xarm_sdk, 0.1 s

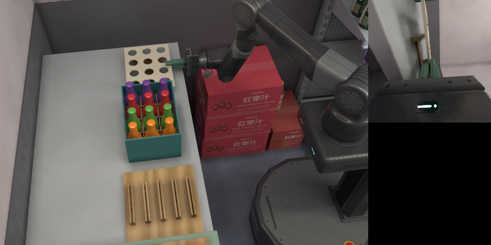R 606 -443 33, 100 1 0, 0 0 100, 4. Base. Camera 699 770 1238, -8 -60 -79, -99 13 0
arm.set_servo_cartesian([606.0, -443.3, 32.8, 90.2, -0.1, 90.5])
arm.set_gripper_position(29)
base.move(0.0, 0.0, 0.0)

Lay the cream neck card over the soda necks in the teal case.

arm.set_servo_cartesian([606.1, -442.5, 75.7, 90.2, 0.0, 90.5])
arm.set_gripper_position(2)
